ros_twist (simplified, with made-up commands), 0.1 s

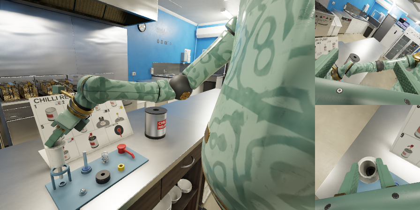R 582 -24 182, 60 24 -76, 37 -93 0, 34. L 478 140 556, -2 -100 -7, -94 -1 35, 110. Base. Camera 165 282 422, 27 -92 -28, -96 -29 3

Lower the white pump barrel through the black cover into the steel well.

right_twist: {linear: {x: 0.005, y: -0.001, z: 0.150}, angular: {x: 0.00, y: 0.00, z: 0.00}}
right_gripper: {position: 0.024}
left_twist: {linear: {x: 0.000, y: 0.000, z: 0.000}, angular: {x: 0.00, y: 0.00, z: 0.00}}
left_gripper: {position: 0.110}
cmd_vel: {linear: {x: 0.000, y: 0.000}, angular: {z: 0.00}}
